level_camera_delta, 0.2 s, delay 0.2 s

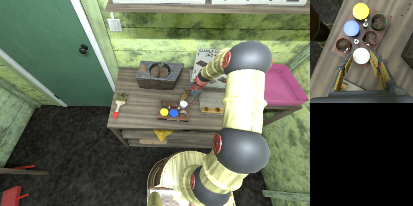R 223 848 495, -27 96 -12, -42 0 91, 59. Base. Head 2 60. Camera 1719, 0 86 50, 100 0 0

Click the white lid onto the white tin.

R495502497505500491486 B500500500
